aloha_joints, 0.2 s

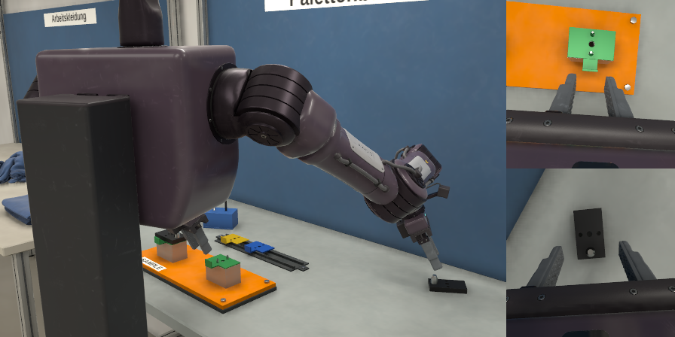R joints 46 29 -32 54 -72 -74 -26, 608 -384 77, 12 -44 -89, -97 -26 0, 70. L joints 48 48 -77 137 -78 -56 -37, 335 97 131, 42 -16 -90, -35 -94 1, 35. Torso joints 850. Base. Camera -682 -588 605, 86 46 -23, 46 -89 -3
[0.834, 0.846, -1.343, 2.386, -1.365, -0.976, -0.640, 0.32, 0.811, 0.502, -0.553, 0.940, -1.260, -1.297, -0.452, 0.64, 0.850, 0.000, 0.000, 0.000]

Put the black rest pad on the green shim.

[0.850, 0.840, -1.353, 2.386, -1.385, -0.967, -0.614, 0.32, 0.811, 0.502, -0.551, 0.941, -1.264, -1.299, -0.449, 0.64, 0.849, 0.000, 0.000, 0.000]
